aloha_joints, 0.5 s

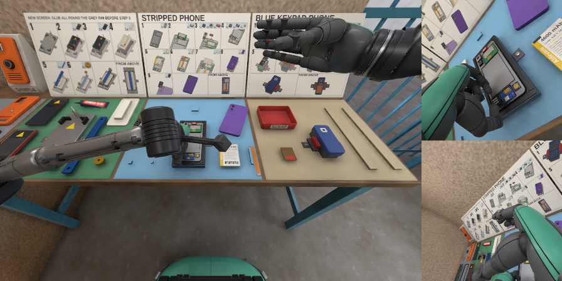R joints 32 44 1 132 -96 51 -97, 473 -99 1137, 0 100 -1, 100 0 -10, 96, tips 15 -12 123, 21 106 124, 4 106 125, -13 107 122, -28 104 102. L joints 73 42 -72 132 35 -104 71, 434 89 851, -2 16 -99, -100 4 3, 10, tips 18 -29 107, 18 -64 108, 7 -44 74, -10 -40 66, -22 -40 59. Torso joints 181. Base. Head 0 38. Camera 174 0 1220, 64 0 -76, 0 -100 0
[1.269, 0.727, -1.254, 2.312, 0.611, -1.809, 1.240, 0.11, 0.018, -0.029, 0.107, 0.018, -0.064, 0.108, 0.007, -0.044, 0.074, -0.010, -0.040, 0.066, -0.022, -0.040, 0.059, 0.565, 0.766, 0.024, 2.298, -1.676, 0.898, -1.696, 1.00, 0.015, -0.012, 0.123, 0.021, 0.106, 0.124, 0.004, 0.106, 0.125, -0.013, 0.107, 0.122, -0.028, 0.104, 0.102, 0.181, 0.000, 0.000, 0.000, 0.001, 0.664]

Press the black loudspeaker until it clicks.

[1.137, 0.908, -1.129, 2.385, 0.659, -1.510, 1.302, 0.00, 0.018, -0.034, 0.107, 0.019, -0.054, 0.108, 0.007, -0.044, 0.074, -0.010, -0.040, 0.066, -0.021, -0.039, 0.059, 0.565, 0.766, 0.024, 2.298, -1.676, 0.898, -1.696, 1.00, 0.015, -0.012, 0.123, 0.021, 0.106, 0.124, 0.004, 0.106, 0.125, -0.013, 0.107, 0.122, -0.028, 0.104, 0.102, 0.181, 0.000, 0.000, 0.000, 0.001, 0.664]
